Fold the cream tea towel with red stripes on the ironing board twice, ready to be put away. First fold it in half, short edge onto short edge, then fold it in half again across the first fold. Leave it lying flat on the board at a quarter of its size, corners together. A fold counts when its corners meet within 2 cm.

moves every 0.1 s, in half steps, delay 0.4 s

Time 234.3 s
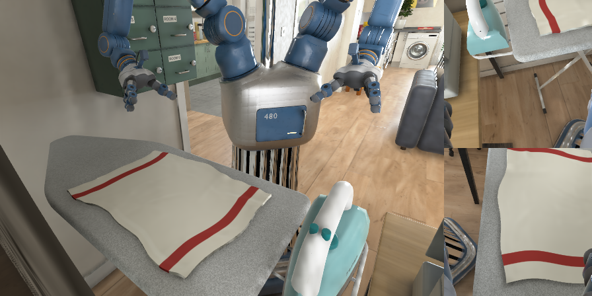C527 R449544427557562446437491423115t500428616i515570617m485570617e449440466 L578542403446556437428508569114t500572616i515429617m485429617e621437455

hold
R499502498
R494506490503502503500
R488516476507506506500
R480526459510508509500
R473534440513512512500
R469540420515518515500
R465542403516524517500
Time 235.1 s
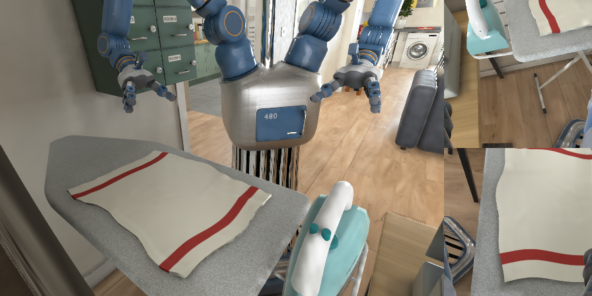C527 R447545424555564446436491424115t500428616i515570617m485570617e449441464 L578542403446556437428508569114t500572616i515429617m485429617e621438455

R466542386517530519500
R473538370515536519500
R482532358511542520500
R495522351509548519500
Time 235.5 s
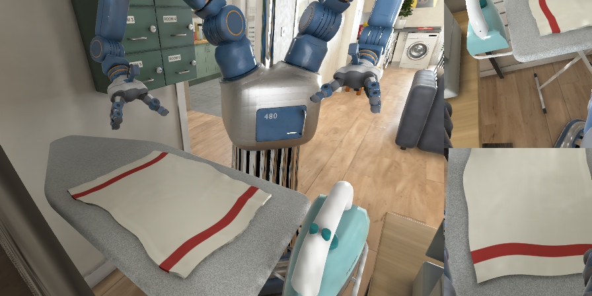C527 R441554408541575448428492431115t500428616i515570617m485570617e449445456 L578542403446556437428508569114t500572616i515429617m485429617e621438455

R512510348505552518500
R528500350500554515500
R546492359497556512500
R563484372493558509500
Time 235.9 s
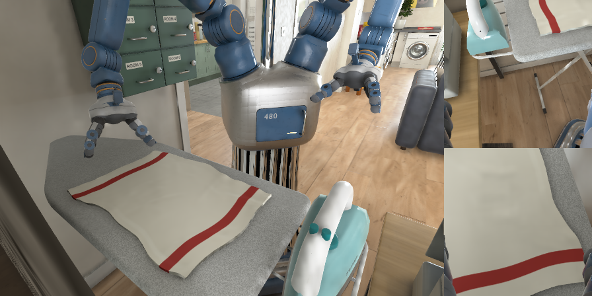C527 R437561378515584447412487455115t500428616i515570617m485570617e454451442 L578542403446556437428508569114t500572616i515429617m485429617e621437455

R577478391492558506500
R588474409491556504500
R595472429489552501500e568520457
R596474448490546499500
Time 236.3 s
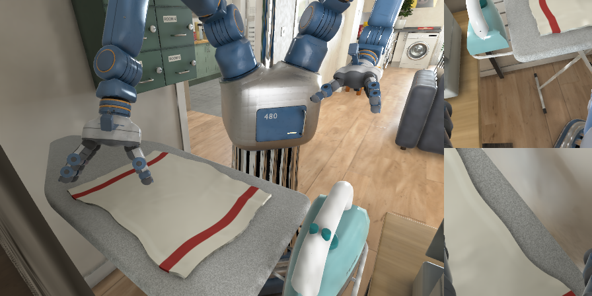C527 R447561348485583446402479494115t500428616i515571617m485571617e468457426 L578542403446556437428508569114t500572616i515429617m485429617e621437455

R593478466490542499500
R587482479492536500500
R574482490494528500500
R557486496496522499500
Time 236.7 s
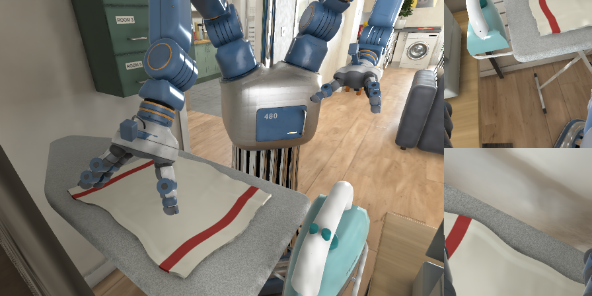C527 R467555332464579451408479533115t500428616i515571617m485571617e482461417 L578542403446556437428508569114t500572616i515429617m485429617e621437455

R542492499496516499500
R523496500498510499500
R508498502
hold
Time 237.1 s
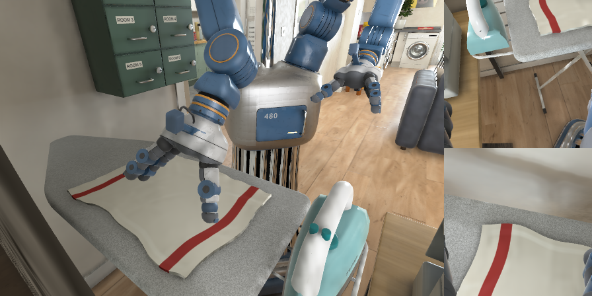C527 R484552329454577456418482554115t500428616i515571617m485571617e494463413 L578542403446556437428508569114t500572616i515429617m485429617e621437455

hold
hold
R500500500
hold
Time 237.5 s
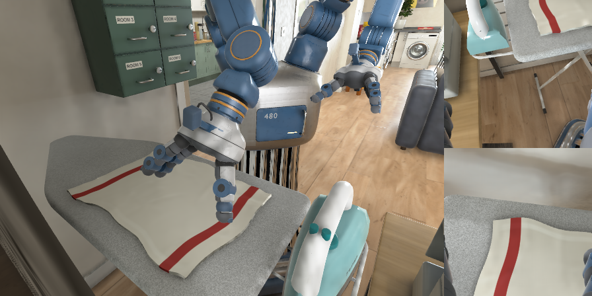C527 R487551329452577458420482558115t500428616i515571617m485570617e496464413 L578542403446556437428508569114t500572616i515429617m485429617e621437455

L499498498
L493498488496500499500
L484500475492500498500e496510486
L474502461488500497500e494518477
L464502452487498494500e490522468
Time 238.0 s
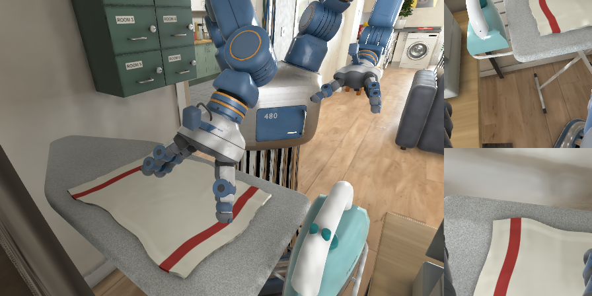C527 R487551329452577458420482557115t500428616i515571617m485570617e496464413 L578542403446556437428508569114t500572616i515429617m485429617e621437455

L456500444483498493500e486526463
L447500437483496493500e483532458
L438500434483494493500e480538455
L431500437485492494500e478542452
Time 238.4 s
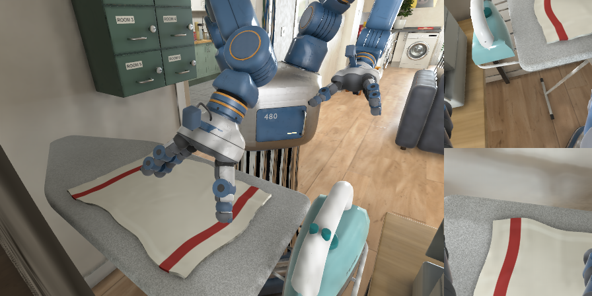C527 R487551329452577458420482557115t500428616i515571617m485570617e496464413 L573542395448553433428515568114t500572616i515429617m485429617e620441450

L425504441487490494500e474546451
L421506448491488495500e472550453
L418508458497488495500e471552456
L419510469504488495500e472552461
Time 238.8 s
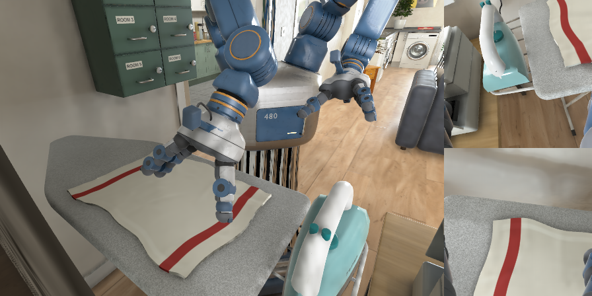C527 R487551329452577458420482557115t500428616i515571617m485570617e496464413 L560543381453547425427527563114t500572616i515429617m485429617e616449440

L422514480510488494500e473552463
L426516491514490496500e474552468
L432518499516492496500e475548472
L438518507520494497500e476544476
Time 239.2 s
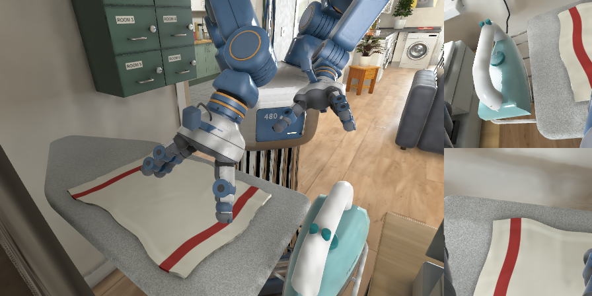C527 R487551329452577458420482557115t500428616i515571617m485570617e496464413 L542545370462547420423531555114t500572616i515429617m485429617e609460430

L444514513519496499500e480538482
L454512516517498499500e483532487
L465510515515500498500e486524490
L476506512513500499500e491516493
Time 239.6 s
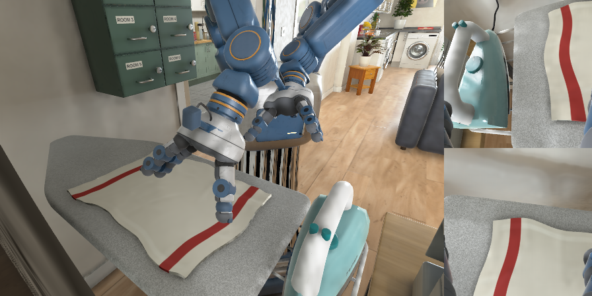C527 R487551329452577458420482557115t500428616i515571617m485570617e496464413 L527549369468557424420527554114t500572616i515429617m485429617e604470424

L487504509e497508497
L495502505502500501500e499508498
Le500500500
hold
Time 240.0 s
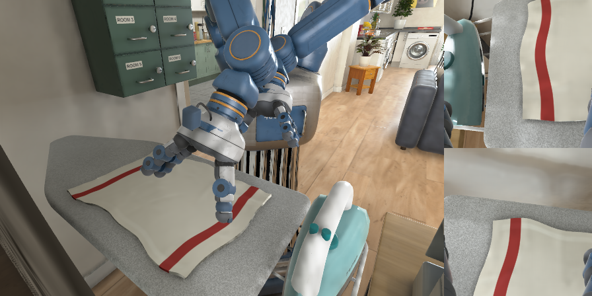C527 R487551329452577458420482557115t500428616i515571617m485571617e496464413 L519551372470566431420521556114t500572616i515429617m485429617e601475422

hold
L500498500
hold
hold
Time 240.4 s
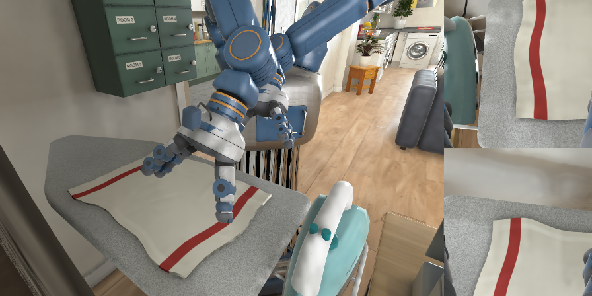C527 R487551329452577458420482557115t500428616i515571617m485570617e496464413 L518551372469567432420520556114t500572616i515429617m485429617e600476422

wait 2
R498516499t500504500i500494500m500494500 L501516498t500495500i500506500m500506500
R494534498t500511500i500489500m500489500 L502534494502500501500t500489500i500511500m500511500
R493542496t500511500i500489500m500489500 L504542493t500488500i500511500m500511500
R493540496t500510499i500490499m500490499 L504540493501500498500t500490499i500510499m500510499
R494536498t500510499i500490499m500490499 L504536495501500498500t500490499i500511499m500511499
R494534498t500511500i500489500m500489500 L501534498t500489500i500511500m500511500
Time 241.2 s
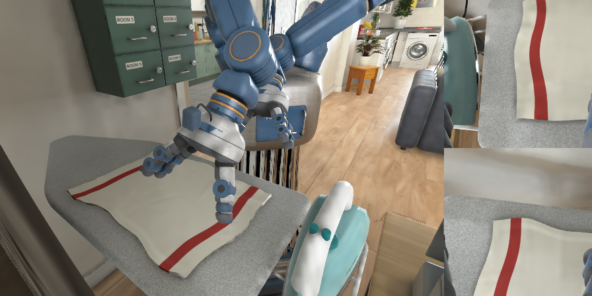C527 R487554329453577458420482558114t500431616i515567618m485567618e497467412 L518554372469567432420520556113t500569616i515433618m485433618e600478421

R494532498501500498500t500511500i500488500m500488500 L501532496502500501500t500488500i500512500m500512500
R495530496t500512500i500488500m500488500 L502530494t500488500i500512500m500512500
R495528496t500511500i500488500m500488500 L501528496502500499500t500488500i500512500m500512500e499526496
R496526499t500512500i500488500m500488500 L501526498t500488500i500512500m500512500
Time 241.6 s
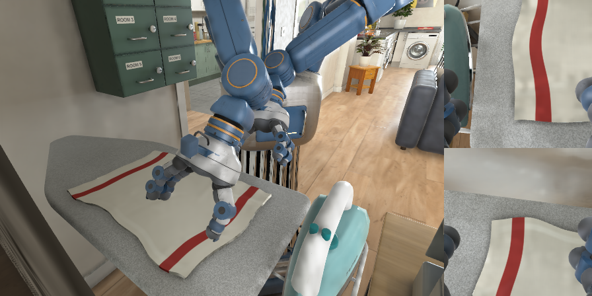C527 R485562328453577458420482557087t500444616i515554617m485554617e497473409 L519562370470568433420520556087t500556616i515446617m485446617e599484419

R496522499t500504500i500498500m500498500 L501522496t500498500i500502500m500502500
R496520499t500506499i500495499m500495499 L501520496t500492498i500507499m500507499
R496516501t500503500i500497500m500497500 L501514498t500495500i500504500m500504500
R498510501t500503499 L500512500t500494499i500505499m500505499
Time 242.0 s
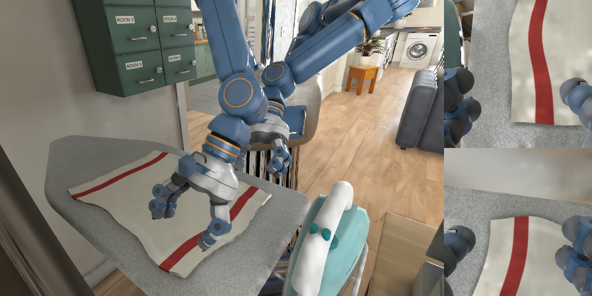C527 R484569327453578458420483557061t500457616i515541618m485541618e497477408 L519569369470569434420519557060t500542616i515459617m485459617e599490418

R498504499t500510497i500492498m500492498 Lt500488497i500510498m500510498
Rt500501500i500499500m500499500 Lt500499500i500501500m500501500
Rt500506499i500494499m500494499 L502498501t500502501
Rt500498502i500501501m500501501
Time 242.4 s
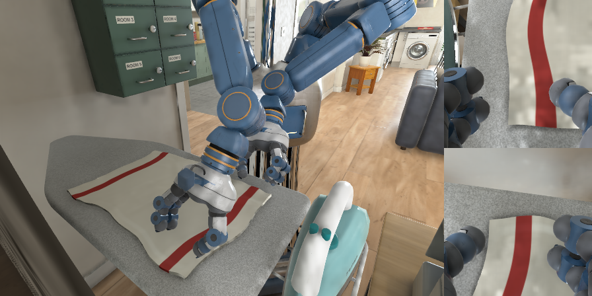C527 R483573327453578458420483557050t500463616i515536617m485536617e497480407 L519573369470569434420519557047t500535616i515465617m485465617e598492418

Rt500499501i500500501m500500501 Li500499501m500499501
hold
Ri500501500m500501500
R501498502
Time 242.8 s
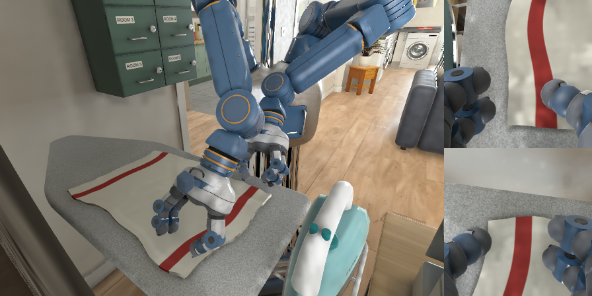C527 R483574327453578458420483557041t500468615i515531617m485531617e497481407 L520573369470569434420519557041t500532615i515468617m485468617e598493418

hold
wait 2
R498514499 L496514499i500501500m500501500
R496528499t500505499i500496499m500496499 L492530498t500495499i500505499m500505499
R496536501t500502500i500498500m500498500 L490536497t500498500i500503500m500503500
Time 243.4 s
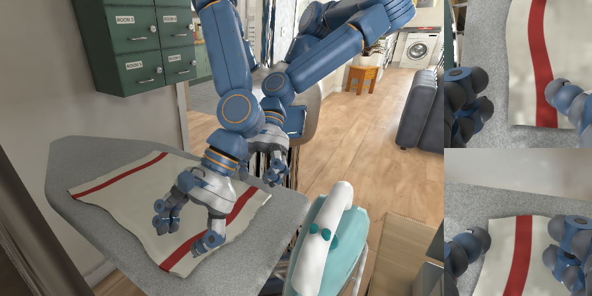C527 R483574327453578458420483557044t500466616i515533617m485533617e497480407 L520573369470569434420519557043t500534616i515468618m485468618e598493418

R498534499t500503499i500497499m500497499 L492534498t500496499i500504499m500504499
R499528502t500509497i500492498m500492498 L496528501t500491496i500508497m500508497
R499520502t500501500i500500501m500500501 L498522501t500499500i500502500m500502500
R499514502t500505498i500496499m500496499 L499516502t500496499i500504499m500504499
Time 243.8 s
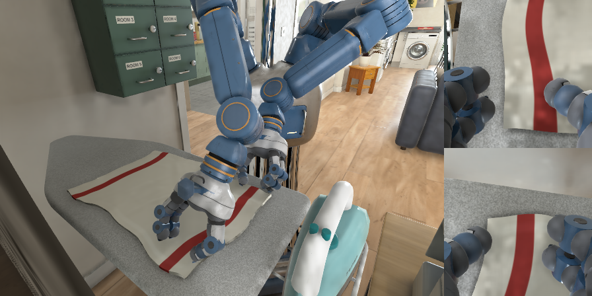C527 R483579327453578458420483557040t500469616i515531617m485531617e497485406 L518579368470569434420520557038t500531616i515470617m485470617e596497418

R500510500t500497502i500501501m500501501 L500510500t500503502i500497501m500497501
R500506500 Lt500503502i500497501m500497501
Rt500496502m500501501 Lt500504502m500496501
Rt500495502 Lt500504502
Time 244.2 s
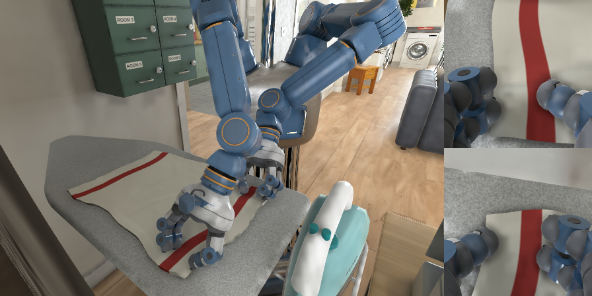C527 R483584327453578458420483557032t500473614i515528617m485528617e498489405 L518584368470569434420519557030t500527614i515474616m485474616e595501417

Rm499502501 Lt500505501m499497501
R500506500502500501500t500499502i500498500m499499501 Lt500500501i500502500m499501501
R498504501503500503500t500506501i500492500m500493500 L498504501499500496500t500494501i500508500m500508500
R498502501505500505500t500510501i500488500m500488500 L495502503496500493500t500490501i500512500m500512500
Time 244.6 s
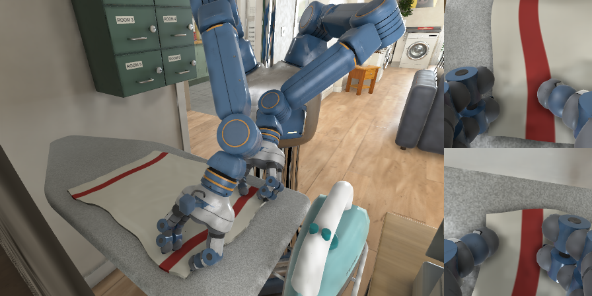C527 R483584327453578458420483558032t500473615i515528617m485528617e498489405 L518584368470569434420519557033t500528615i515472617m485472617e595501417

R495504503507500506500t500511500i500488500m500487500 L496504501496500493500t500489501i500512500m500513500
R497504503505500505500t500504498i500497498m500496498 L498504499496500493500t500496499i500503499m500504499
R497504503504500507500t500511494i500491496m499489495 L500504500494498492500t500489494i500509495m499510495
R498504499506500508500t500517489i500486492m499485491 L498504501494498490500t500483489i500514492m499515491
R500502500508500509500t500516490i500486493m499485492 L497502503493500490500t500483490i500514493m499515492
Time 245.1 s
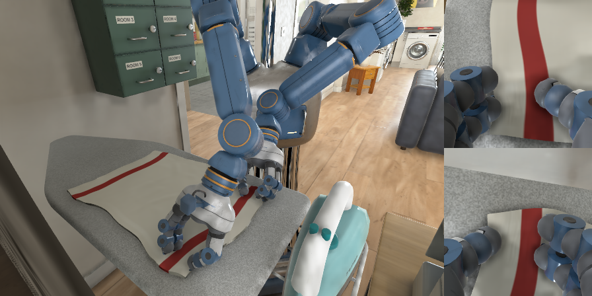C527 R483583327451577459420480557021t500478616i515521618m485522618e498490405 L517584368472568433421523556021t500522616i515479618m485478618e593501417

R501500502508500509500t500510494i500491495 L497500503493500490500t500490493
R499500502506500508500t500505497i500496498m499492496 L497500503494500492500t500495497i500505498
R499500502504500507500 L497500503494500492500i500502499m500508496
hold
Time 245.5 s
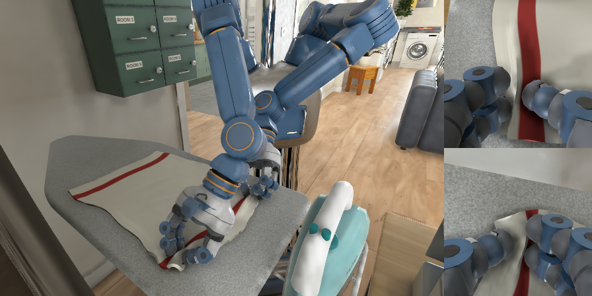C527 R482584327447576462422473556000t500492610i515510613m486512614e500492405 L517584368476567430422530555000t500509610i515490613m486488614e589500417

Rt500504498i500499499m500493496 Lt500496498i500501500
Rt500503499i500499500 Lm500507497
Rm500494497 Lt500497498m500506497
Rt500502499i500499500 Lt500498499i499500500
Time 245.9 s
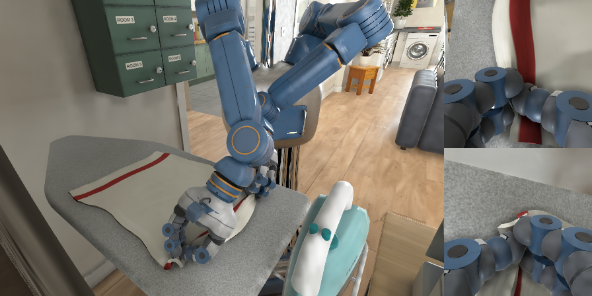C527 R482584327443574466423466555000t500493610i515506612m485511614e501494405 L516584369480565427424537554000t500507610i515494612m485489614e586500417

Ri499500500m500495497 L500500500i500499501m500505498
R498500501t500503499i500499500m500494497 Lt500497498i500501500m500506497
R498498501t500503498 L500498500t500496497i500502499
R496496501i500498499m500493496 L498496501m500507496
R495494503t500504498 L495494503
R492488506 L492488506
R487480509498500499500 L489480509
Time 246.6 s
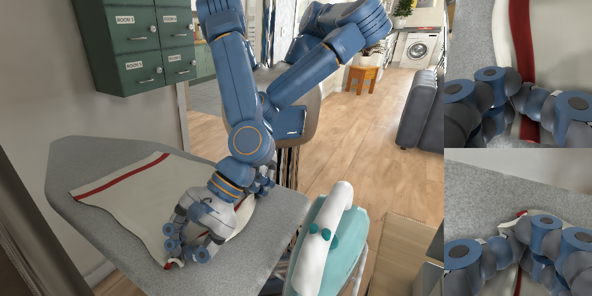C527 R482584327443574466423466555000t500493611i516507613m485512615e501494405 L516584369481565427424537554000t500508611i515494613m485489615e586500417

R482470513i500498499m500492496 L482470512499500502500e496488501
R474458520496502499500i500497499 L474460518e498480501
R476462518 L479464517
R487478509t500504497 L488478507
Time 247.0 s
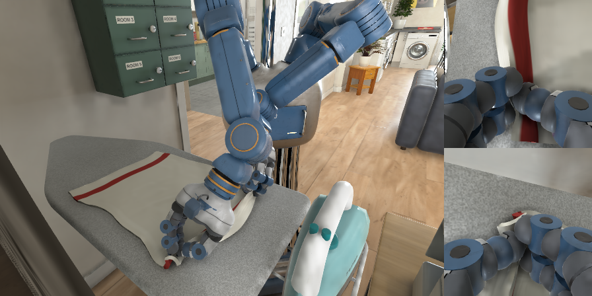C527 R480581328443574465423467555000t500494611i516507613m484512615e500490405 L515582370480565427424537554000t500508611i515494613m484489615e585498417

hold
Rt500505497m501492495
R500500500
hold
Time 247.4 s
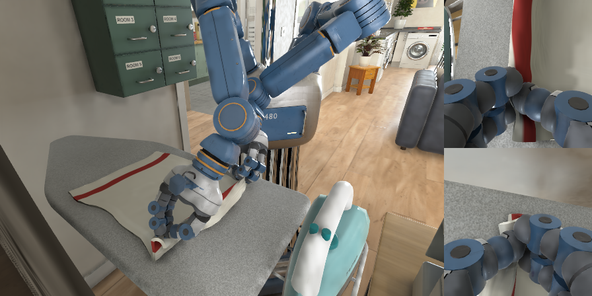C527 R476575332443574464424468556000t500494611i516506613m484511616e497482407 L510575373480565427424537554000t500508611i515494613m484489615e584495418

Ri499497498
L501500502
hold
L499500502
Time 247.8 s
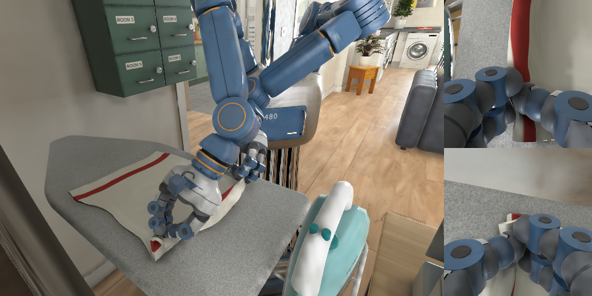C527 R476575332443574465424468556000t500494611i516506613m483511616e497482407 L510575372480565427424537554000t500508611i515494613m484489615e584495418

hold
hold
hold
R480470513498500501500 L484470514501500502500
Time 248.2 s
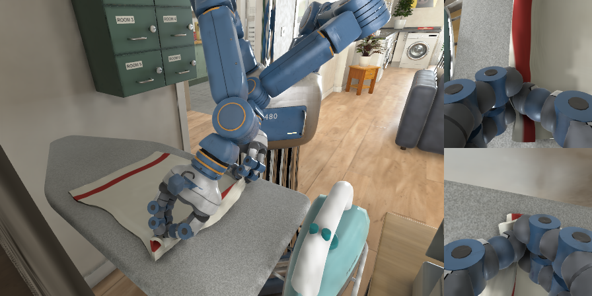C527 R476575331443574465424468556000t500494611i516506613m483511616e497482407 L510575373480565427424537554000t500508611i515494613m484489615e584495418

R461442528496500501500 L466442526
R450430538494500498500 L453430532499502502500
R445434539494500498500 L453436534499502504500
R443440538494502498500 L451440532
R443446540494502498500e475438537 L449446533501500502500
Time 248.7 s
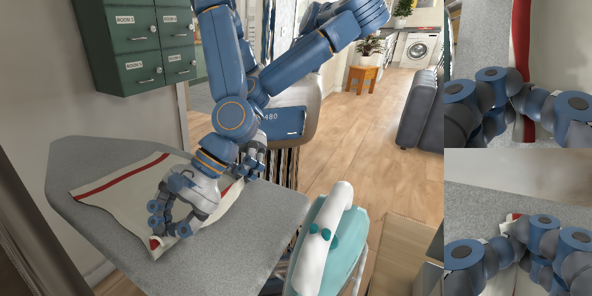C527 R473571333442573464424468556000t500494611i516506613m483511616e494475409 L508571374479565427424535554000t500508611i515494613m484489615e582491418

R437454545494502500500 L443452538499500504500e464482510
R434462548494502500500 L440462543499502504500e457494511
R430478549494502500500 L437480545501502504500
R428494548494500500500 L436496544501502504500
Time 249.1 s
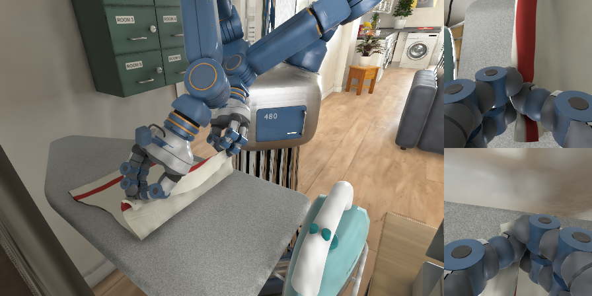C527 R461557341443572461424472558000t500494611i516506613m483511616e488460416 L498558381477565427423534554000t500508611i515494613m484489615e576483420

R428514548494500498500 L436514544499502504500
R430528549492502498500 L438530543499500504500
R433540545492502500500 L443542540499500504500
R440550543494500500500 L445548539501502504500
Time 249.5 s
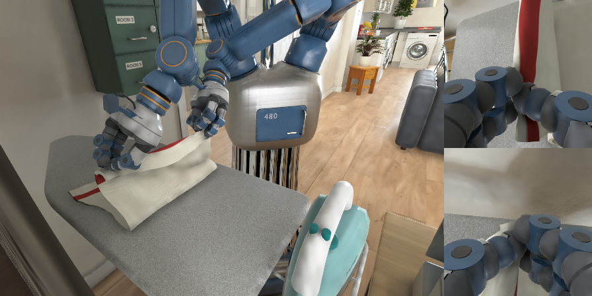C527 R446551351443570457424475560000t500494611i516506613m483511616e481452423 L484551390474564427423532555000t500508611i515494613m484489615e565483423

R443556540494500500500 L448554537
R446556537494500498500 L451556534499502504500e452550524
R453552532494500498500 L458554530e460550522
R461544526 L466546526
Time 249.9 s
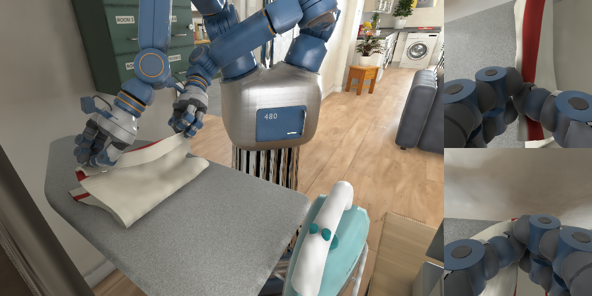C527 R431558361443568454425479562000t500494611i516506613m483510616e470456425 L471559399472563427422530555000t500508611i515494613m484489615e552490427

R471536521498500501500 L476536520501500502500
R479526517498500501500 L482526513
R487512509 L490514507
hold
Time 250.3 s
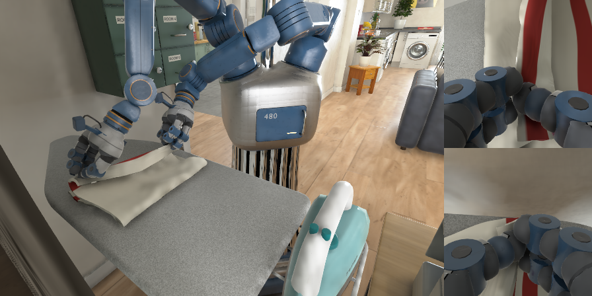C527 R420570369444567452424482563000t500494611i516506613m483510616e460464426 L461570405471562427422529556000t500508611i515494613m484489615e542501432

R500500500
hold
hold
hold
